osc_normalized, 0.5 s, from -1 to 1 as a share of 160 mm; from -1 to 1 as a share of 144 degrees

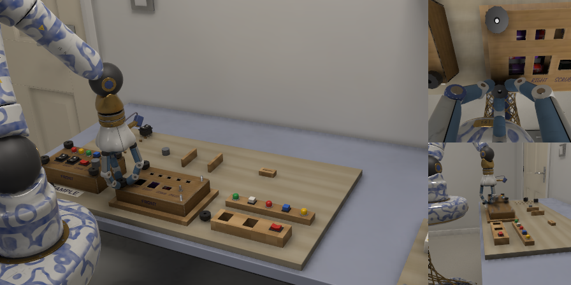R 356 -3 83, 0 0 -100, -52 -85 -1, 19, tips 0 -17 146, 15 9 146, -16 8 146. Base. Camera -592 -832 766, 77 46 -44, 48 -87 -7

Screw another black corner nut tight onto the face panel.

[0.000, 0.001, 0.001, 0.001, -0.001, -0.115, 0.95, 0.000, 0.000, 0.000, 0.000, 0.000, 0.000, 0.000, 0.000, 0.000, 0.000, 0.000, 0.000]
